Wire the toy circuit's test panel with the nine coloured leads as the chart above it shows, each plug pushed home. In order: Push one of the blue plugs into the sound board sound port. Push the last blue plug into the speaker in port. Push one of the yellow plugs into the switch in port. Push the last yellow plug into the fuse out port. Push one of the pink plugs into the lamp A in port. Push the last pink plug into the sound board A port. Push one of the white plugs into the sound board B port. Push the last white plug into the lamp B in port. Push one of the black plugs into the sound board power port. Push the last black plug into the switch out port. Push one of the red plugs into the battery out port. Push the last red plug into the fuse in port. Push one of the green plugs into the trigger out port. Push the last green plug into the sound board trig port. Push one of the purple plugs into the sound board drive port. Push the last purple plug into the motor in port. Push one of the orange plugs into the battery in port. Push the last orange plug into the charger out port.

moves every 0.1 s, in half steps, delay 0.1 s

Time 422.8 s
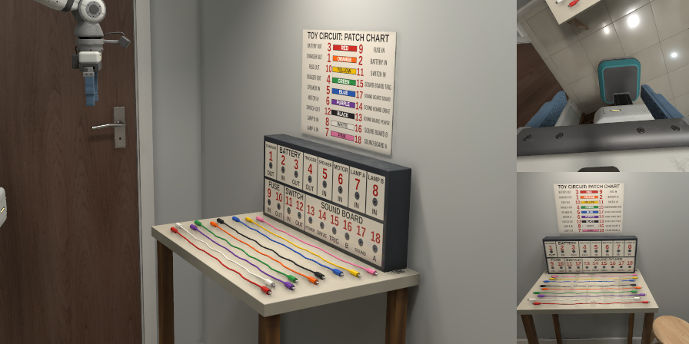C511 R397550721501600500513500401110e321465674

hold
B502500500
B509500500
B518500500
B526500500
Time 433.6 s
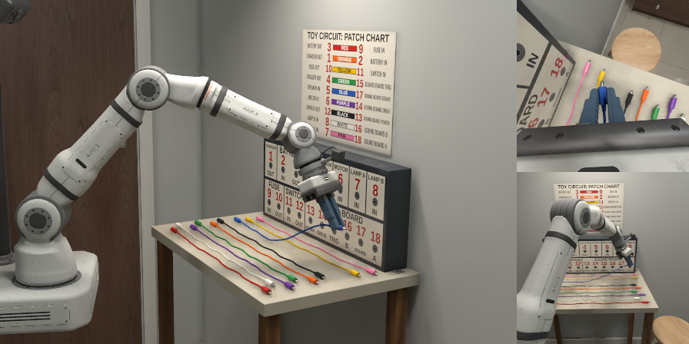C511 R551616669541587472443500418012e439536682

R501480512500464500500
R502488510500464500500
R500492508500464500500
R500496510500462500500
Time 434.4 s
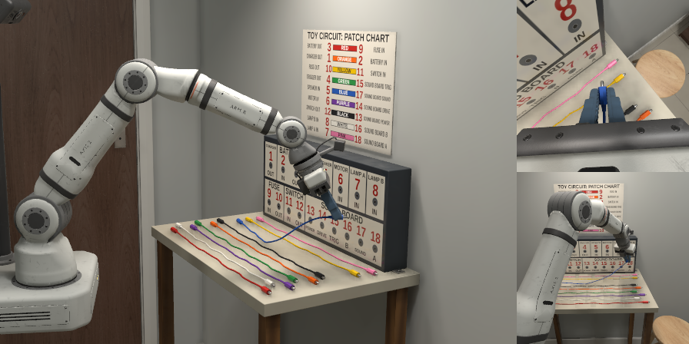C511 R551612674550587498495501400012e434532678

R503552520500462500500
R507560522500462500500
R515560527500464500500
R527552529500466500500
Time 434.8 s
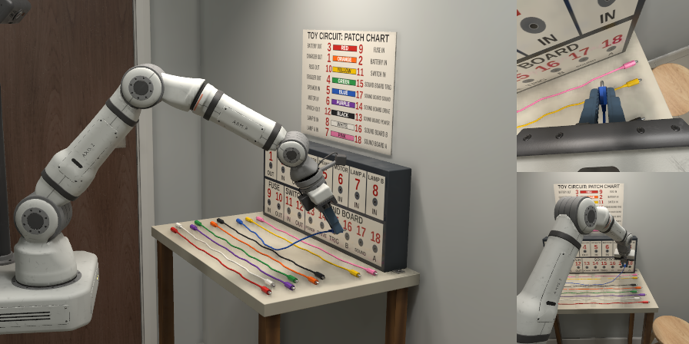C511 R552623678548587512524500403012e439536676

R533540530500470500500
R531524523500478500500
R527510517500486500500
R516502509500492500500
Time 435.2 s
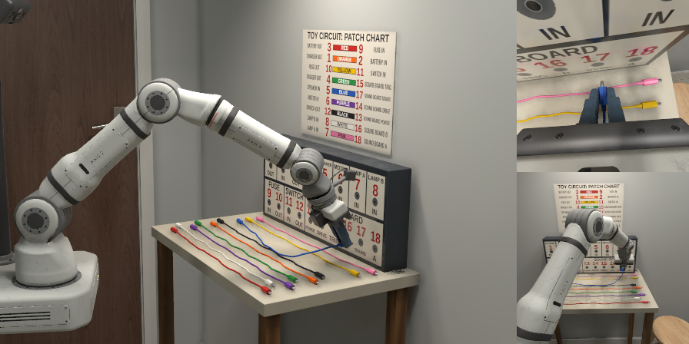C511 R559632684544587522544500410012e447544676

hold
hold
hold
R506500504502500498500
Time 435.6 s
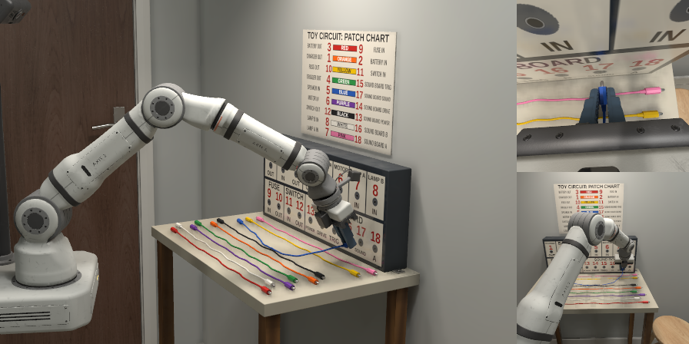C511 R561632685544587523547500412012e449546676

R512498509
R514498511
R514498509
R514500507
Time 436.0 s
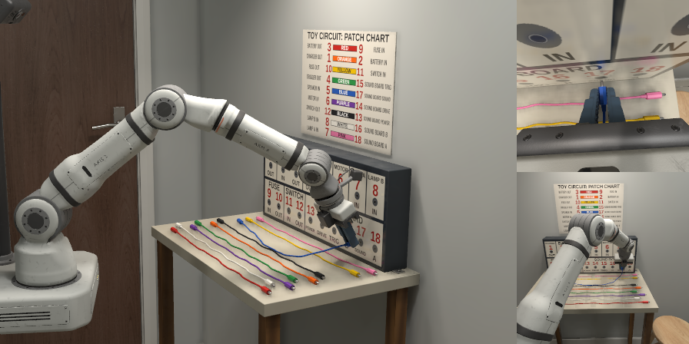C511 R563632687544586524547500412012e450548676

R516500507500500498500
R518498509
R518498509
R518500509
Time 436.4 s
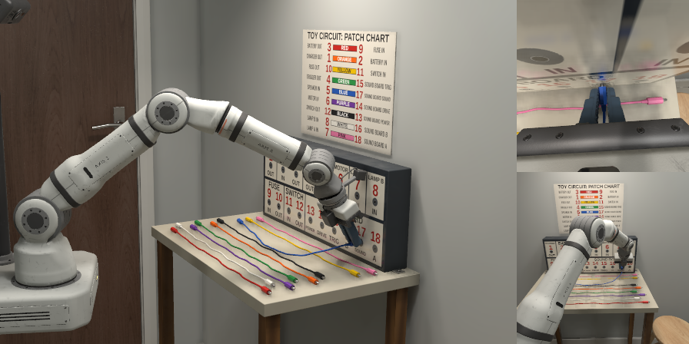C511 R565632688543587524548501412012e452550677

hold
hold
R504498500
R498498498
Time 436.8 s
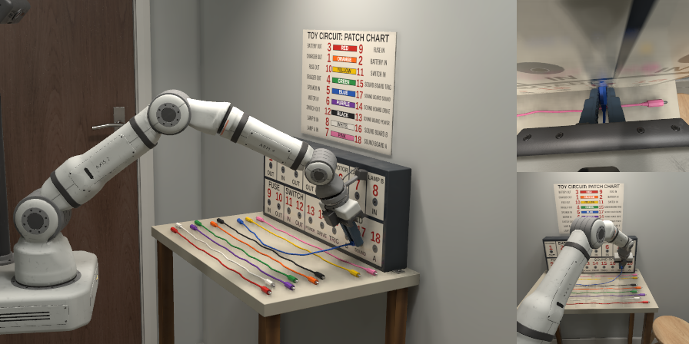C511 R565632688544587524547500412012e453550677

hold
hold
R498498498500502500510
hold
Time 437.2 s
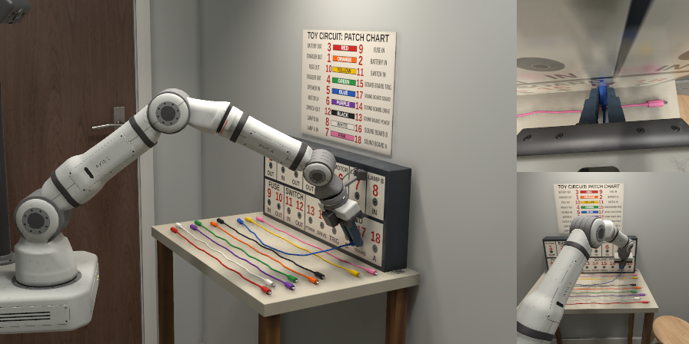C511 R565632688545586524547500412012e452550677

R498498498500500500500
hold
R498498500
R490484500500498500500
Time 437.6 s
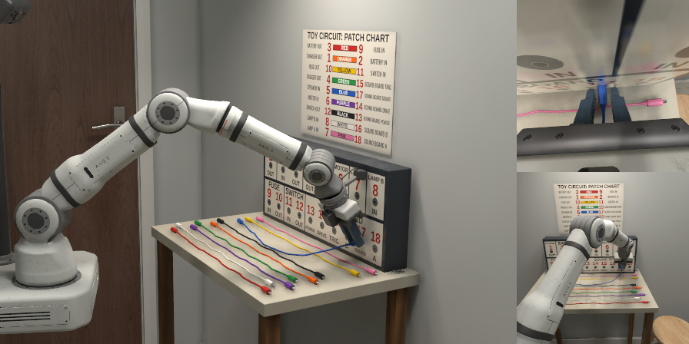C511 R565632688545586524547500412022e452549677

R480464501500494500500
R467444512500486500500
R457436530500476500500
R452436552500470500500
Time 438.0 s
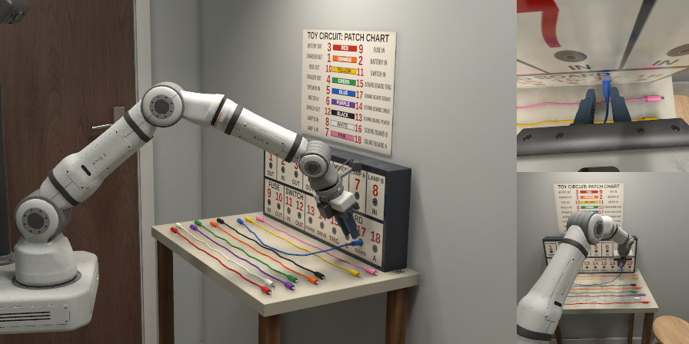C511 R561625689544586526552500414022e448545677

R451442570500466502500
R452450580500462502500
R452458582500462500500
R446470582500464500500
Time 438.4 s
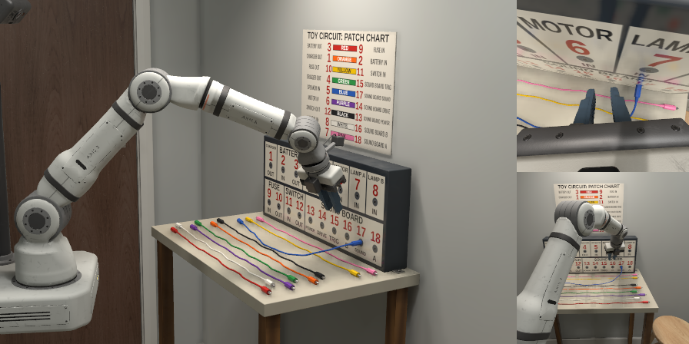C511 R551612703535586536571500430022e440537681

R440480583500464500500
R438492583502466500500
R434502581502466502500
R432510577500468502500
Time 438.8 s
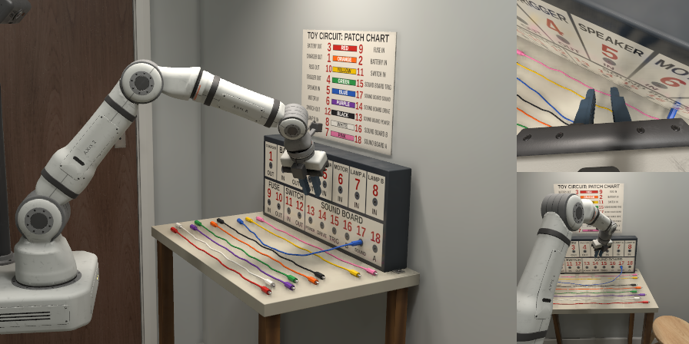C511 R538608721525586544587499451022e434533686

R432516575500470500500
R432518577500468500500
R432520577500468502500
R434522577500468502500
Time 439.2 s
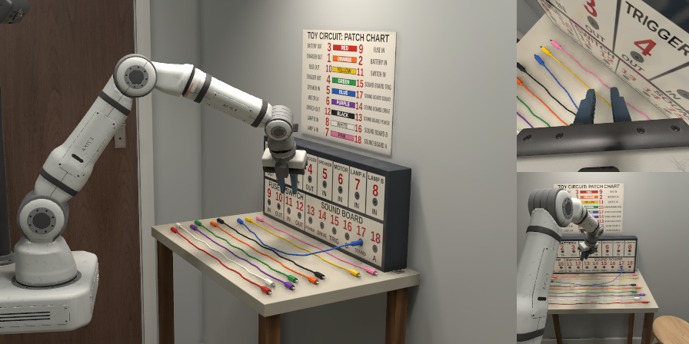C511 R523611738514586548596500474022e430530691

R434522577502468500500
R434524579502468500500
R434526579500468500500
R436530577500466500500
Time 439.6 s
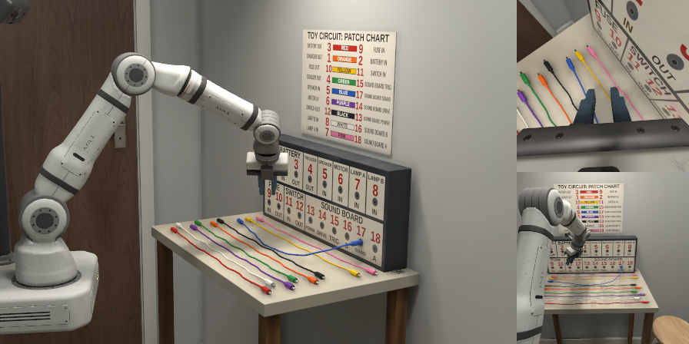C511 R509616755502586551600500498022e427530698

R439532573500466500500
R445538566500468502500
R453542556500470502500
R472540537502476500500
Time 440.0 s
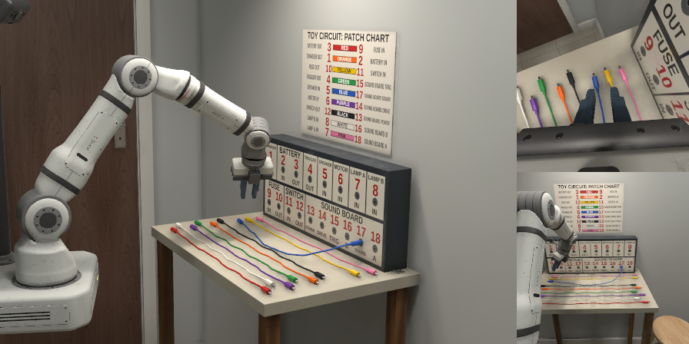C511 R496624771489587549597500523022e428532706

R485532519502486500500
R494518506500494500500
hold
hold
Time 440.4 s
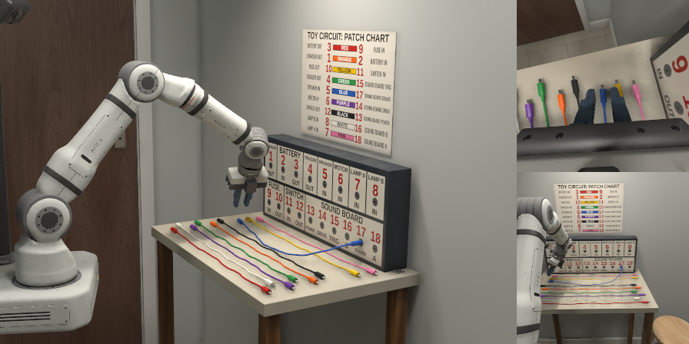C511 R491631777483586547594500534022e430535710

hold
hold
R500516498
R500532496500498500500
R500544496
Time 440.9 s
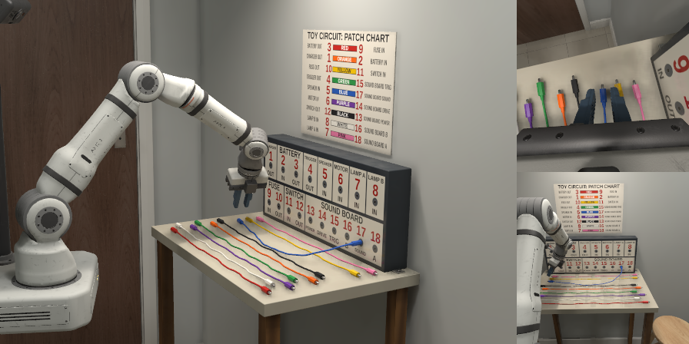C511 R491632777483586547594500534022e431536710

R500548498
R500540498
R500528500
R500514500
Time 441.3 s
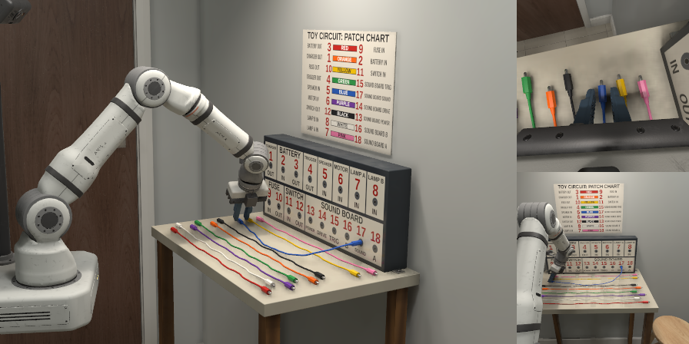C511 R492641776482586547594500535022e434539712

R500504500
R500500500500500500479
hold
hold
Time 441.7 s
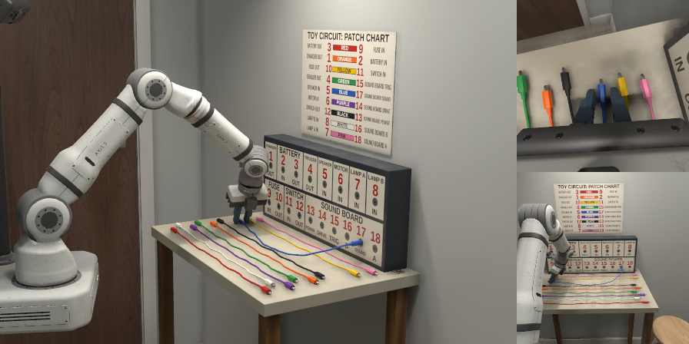C511 R492643776482586547594500535021e435540712

hold
hold
hold
R500486498500506500500
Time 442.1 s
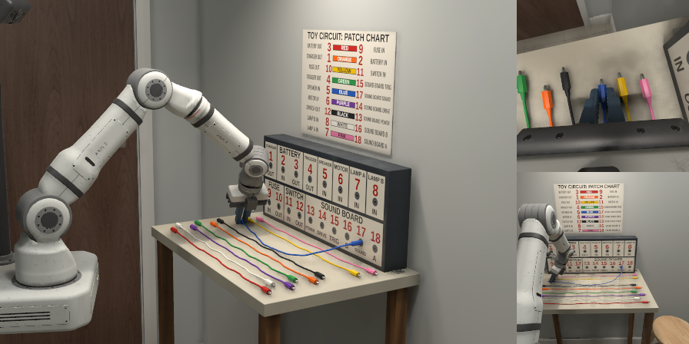C511 R492643776482586547594500535011e435540712

R500470496500514500500
R505452486500522500500
R511442476500528500500
R520436461500532500500
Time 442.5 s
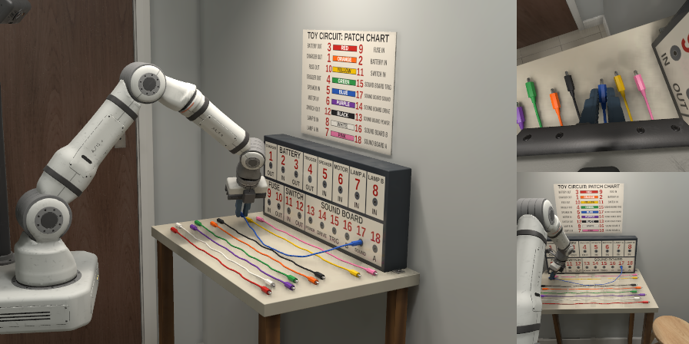C511 R492636774488586549597500523011e431536710

R524436447500536500500
R529440435500536500500
R533444427498536500500
R538450424498536500500
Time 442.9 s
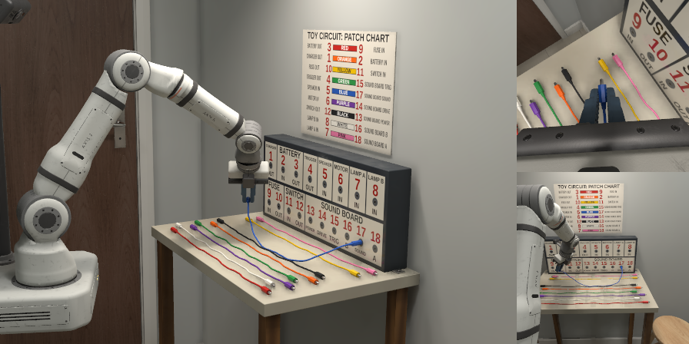C511 R498622762502586551600500497011e423528701

R542454424500536500500
R544458422500536500500
R546460420498536500500
R548466422498536500500
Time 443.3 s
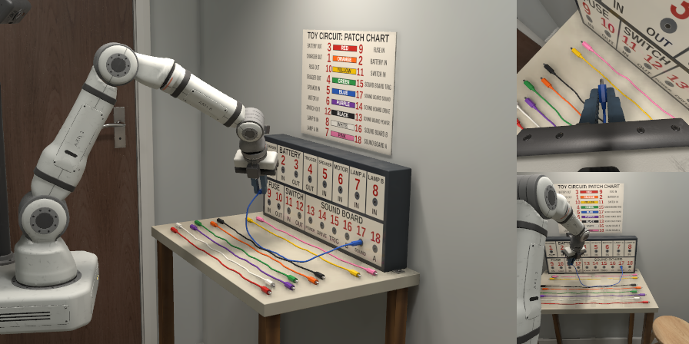C511 R507612745515586548595500470011e418524693

R551470428500538500500
R553474434500538500500
R555474438498536500500
R559480447498536498500
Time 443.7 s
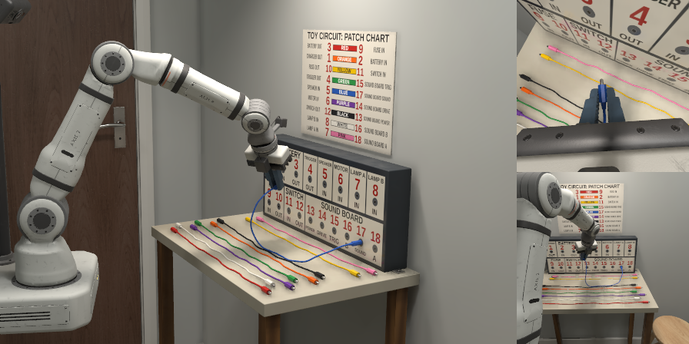C511 R518606729527587542583501444011e417523688

R560486455500536498500
R558490469500536500500
R555492485500536500500
R550498498498534498500
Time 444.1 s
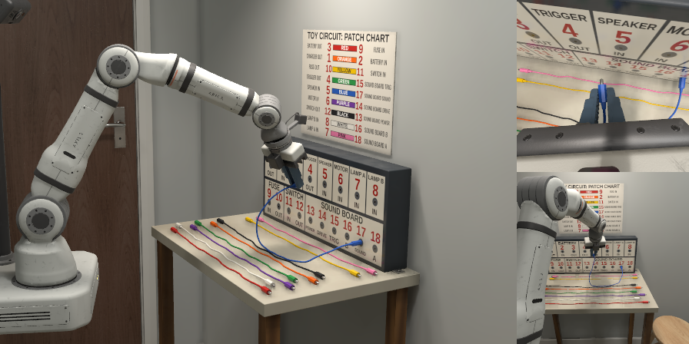C511 R531603721538587533565501424011e421524687

R544502506498530498500
R532502507500522500500
R520502507500514500500
R508500504
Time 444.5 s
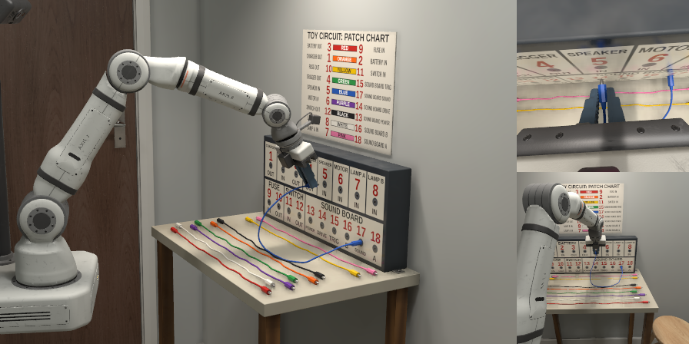C511 R540603722544587525549500413011e426528690

R502500502500502498500
hold
hold
R504500504500500502500
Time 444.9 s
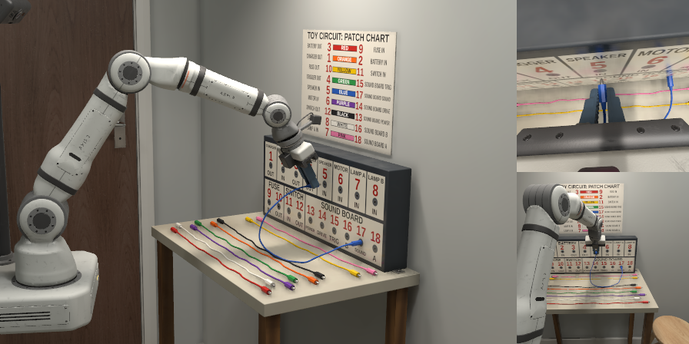C511 R540603722545586524547500412011e426528690

R510500506
R514500509
R514500509
R514500507
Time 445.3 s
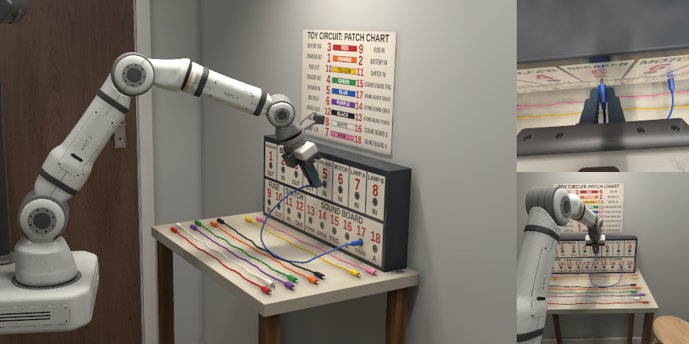C511 R542603723544587524547500412011e428529691

R514498507
R516498509
R518498509
R516500509
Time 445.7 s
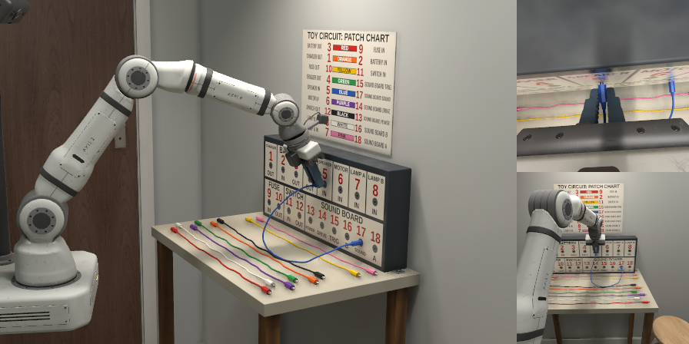C511 R544603724543588523547500412011e431531692

hold
hold
hold
R502498502
R498498500
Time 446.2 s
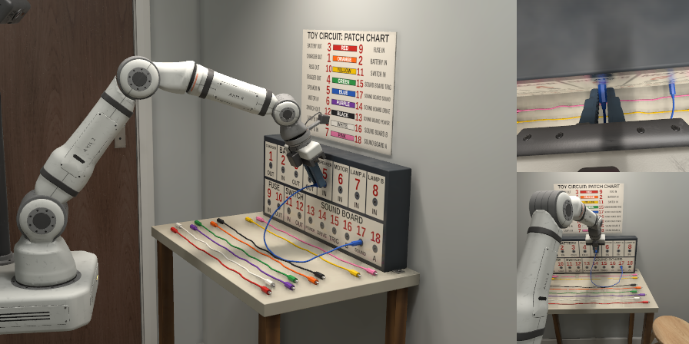C511 R545603725543587523547500412011e432532692

hold
R498498498
hold
hold
R498498498500502500511
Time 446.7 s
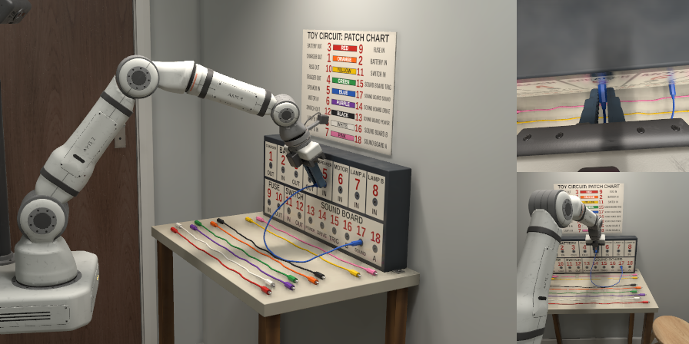C511 R545603725544587524547500412011e431531692

hold
R498498498500500500500
hold
hold
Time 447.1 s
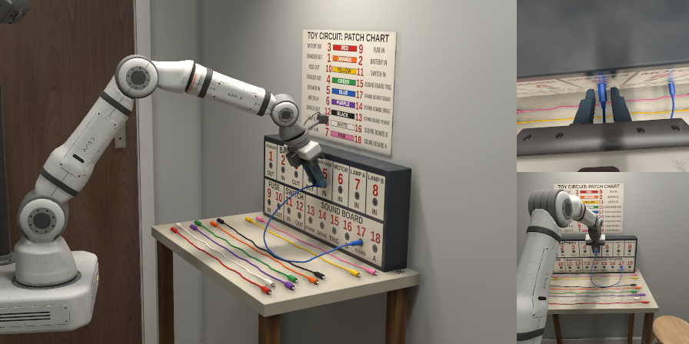C511 R545603725544587524547500412022e431531692

hold
R496496500500496500500
R492488498500490500500
R486476497500484500500
R480468497500476500500
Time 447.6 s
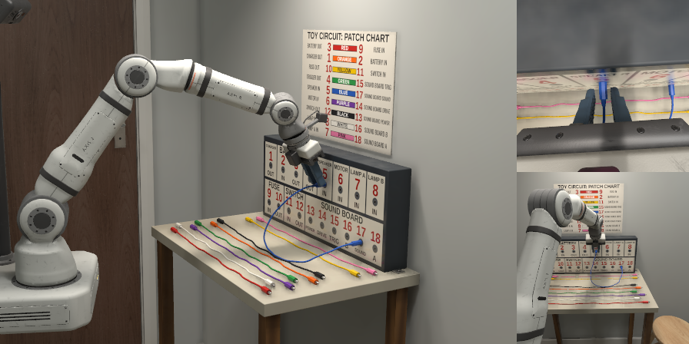C511 R544602724543587526551500414022e430530691

R474468503500468500500
R469472511500466500500
R467478518502464500500
R463484524502464500500
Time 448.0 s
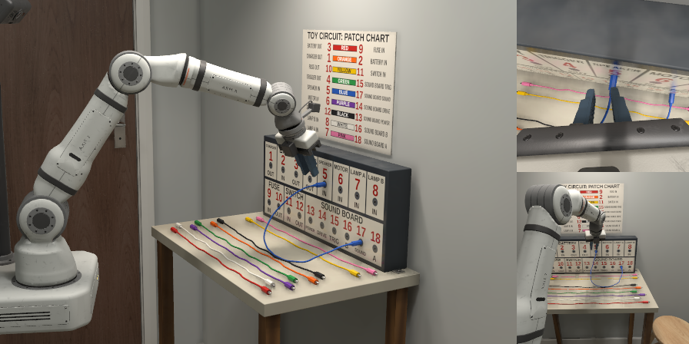C511 R538595726536587535570500428022e427528689

R462492532500464500500
R460500542500464502500
R458506550500464502500
R455512554500464500500
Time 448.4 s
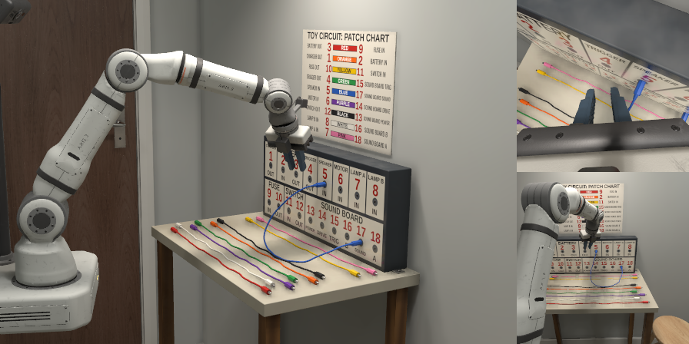C511 R529594733525587543587500450022e425527690

R453516558500464500500
R451522562500462500500
R451528568500464500500
R449534572500464502500
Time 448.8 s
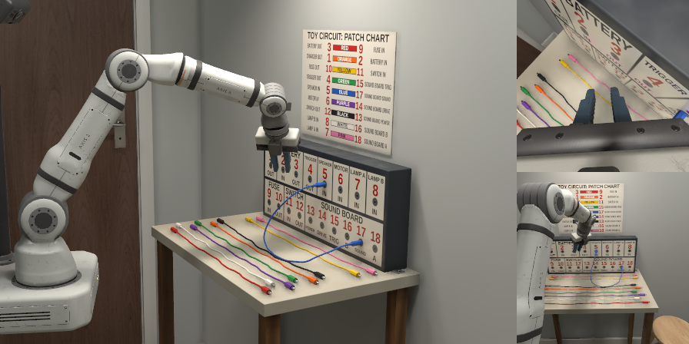C511 R519598747512587548597500476022e425527693

R449538574500464502500
R451542572502464500500
R451544570502464500500
R453550568500464500500
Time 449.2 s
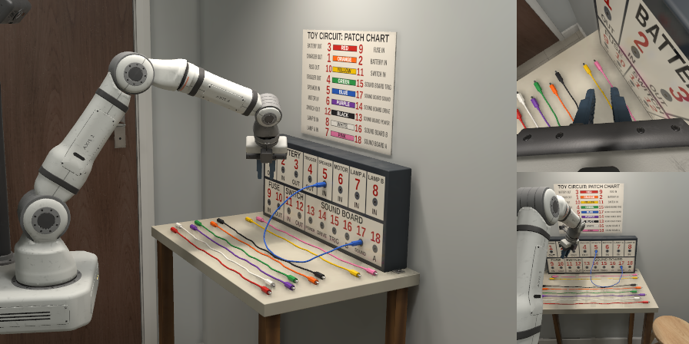C511 R508607763499587550600500503022e426529699

R457558564500464500500
R461564558500464500500
R470564547500466500500
R478560533500468500500
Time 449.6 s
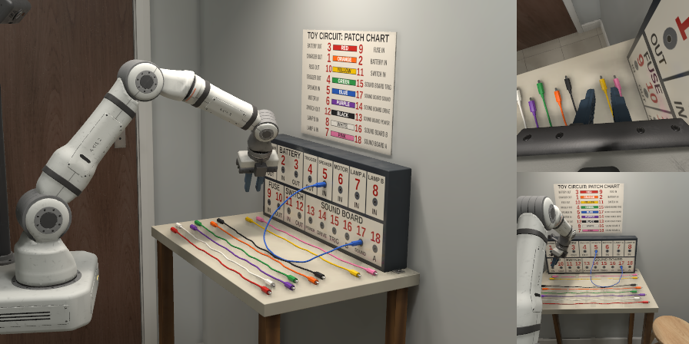C511 R499620776485587547595500530022e430535708

R487550519502474502500
R494536508502482502500
R498522502500490500500
hold
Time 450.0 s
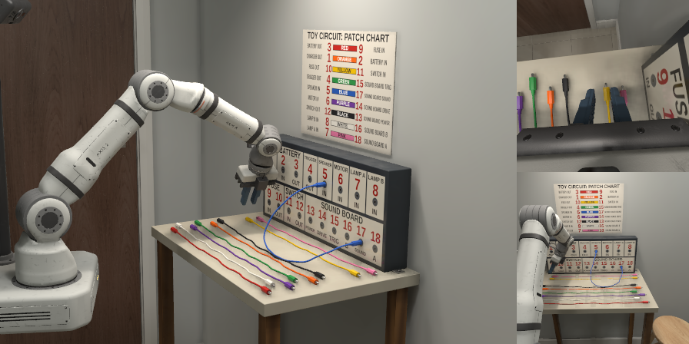C511 R497630780477587544589501546022e436541713

hold
hold
hold
R502516502
R506532504
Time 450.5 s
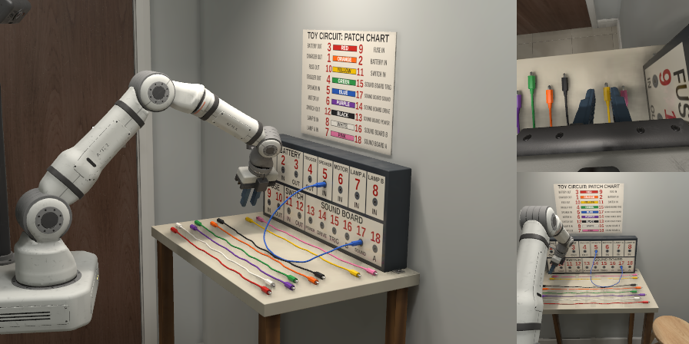C511 R497630780476587544589500546022e436542713

R506546504500498500500
R504548502
R502540502
R500530500
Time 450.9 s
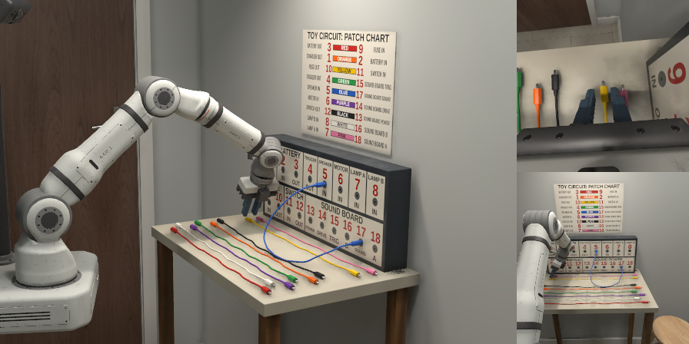C511 R498639781476587544588501547022e440546715

R498516500
hold
R500502500
R500502500500500500478
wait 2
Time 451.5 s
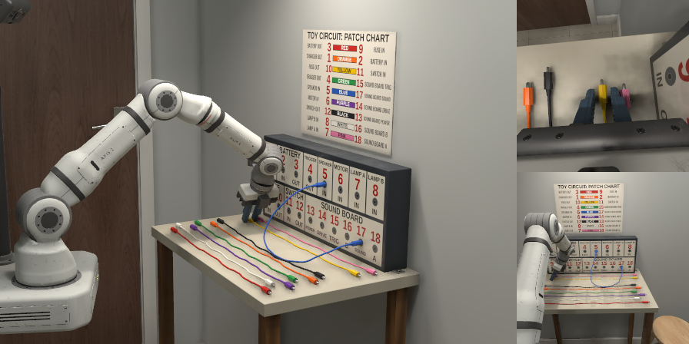C511 R498643781476587544588500547022e441547716

R500500500500500500500
hold
hold
hold
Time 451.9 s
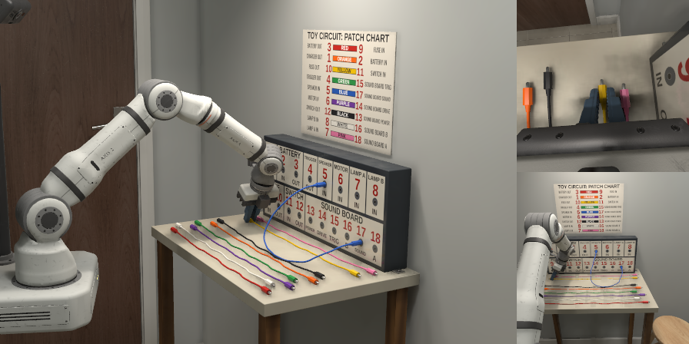C511 R498643781476587544588500547011e441547716

hold
R500484500500506500500
R500462498500514500500
R500436490500524500500
R501420484500530500500
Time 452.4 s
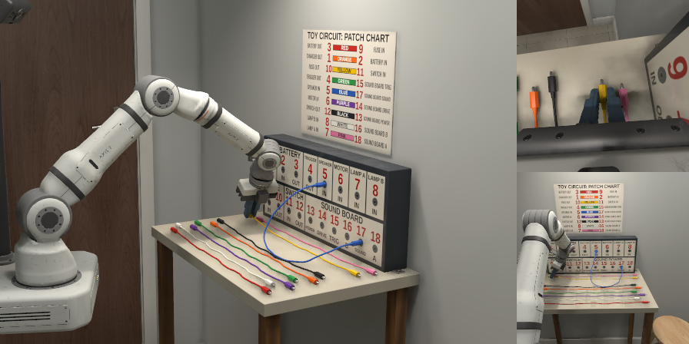C511 R498638780480587546591500541011e439545715

R503408476500534500500
R505406470500536500500
R506410466500538500500
R506418466498538500500
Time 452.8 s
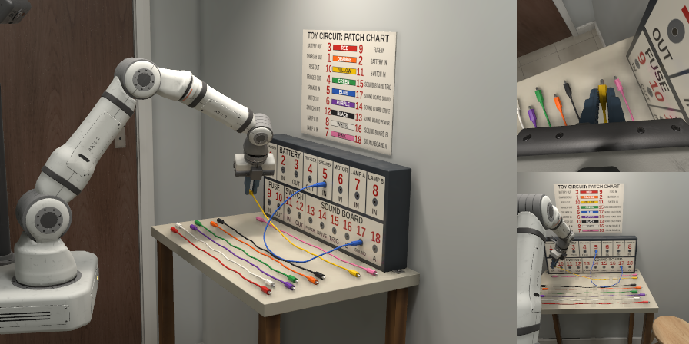C511 R499618775492586550599500515011e428533708

R508432466498538500500
R509448468500536500500
R509462470500536500500
R509472474500538500500
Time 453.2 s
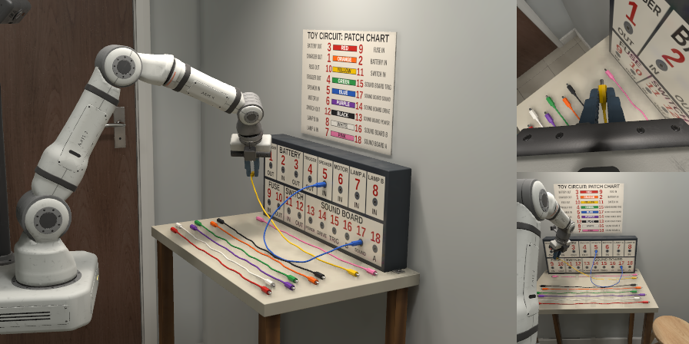C511 R500605767507587550599500487011e418525701

R509482476500538500500
R509490476500538500500
R509502476498538500500
R511510480498538500500
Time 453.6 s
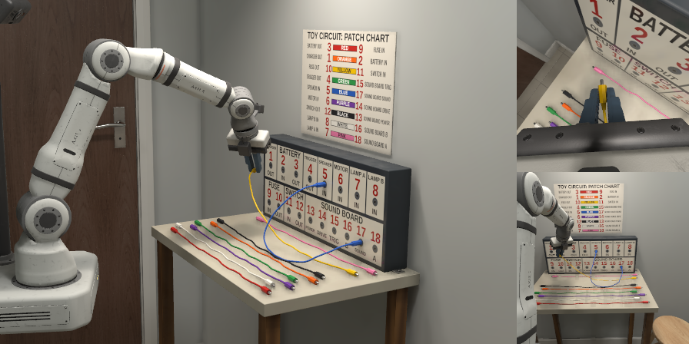C511 R503601762520586546591500459011e412522697

R513522485500538500500
R513534485500536498500
R515548489498536498500
R516562493498538500500
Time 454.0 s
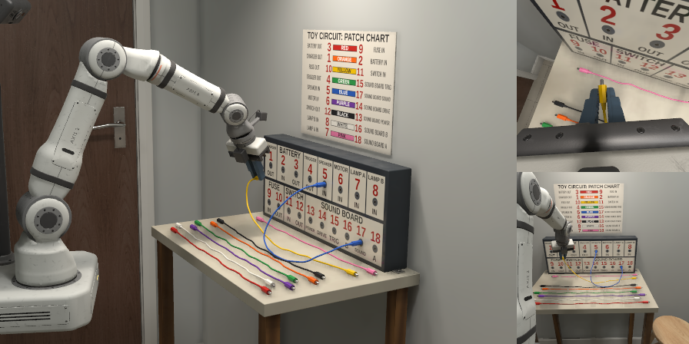C511 R505607758533586538576500435011e410521697

R520578499500538500500
R526586503500538500500
R538580510500532500500
R547566518500524500500
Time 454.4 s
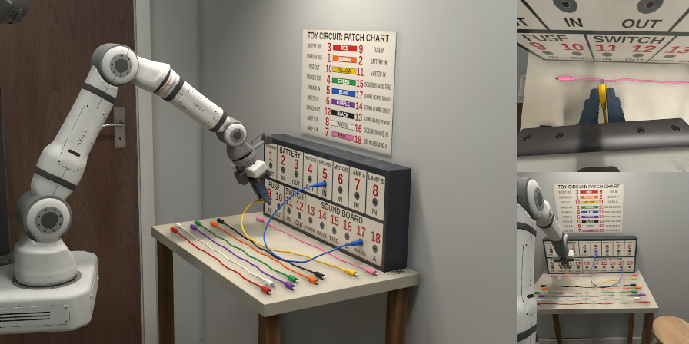C511 R511624759541587527555500416011e416525703

R543542518500514500500
R531518515500506498500
R516502507
R506500502
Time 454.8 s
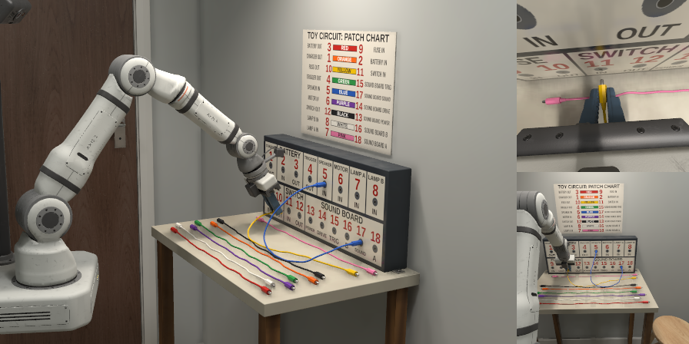C511 R519632762544587523547500412011e425531709

hold
hold
hold
R504498504500502500500
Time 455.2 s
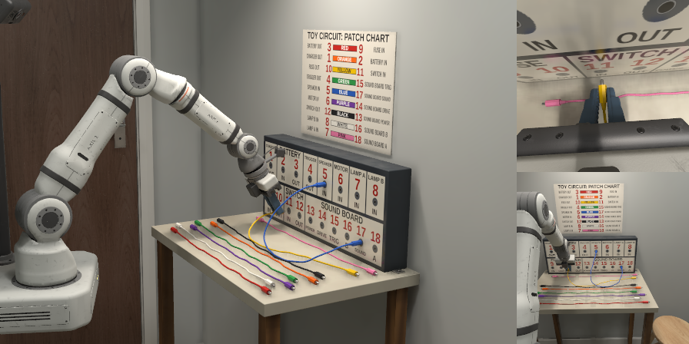C511 R519632762544587523547500412011e425532709

R510500508
R514500509
R514500507
R514500507
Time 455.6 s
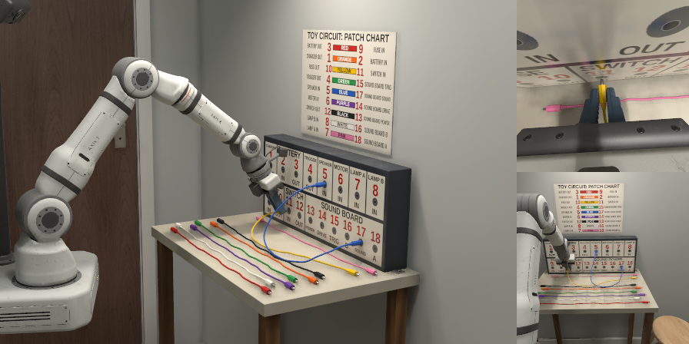C511 R522632764545587523546500411011e427533710

R516500509502500500500
R518500511
R518500511
hold
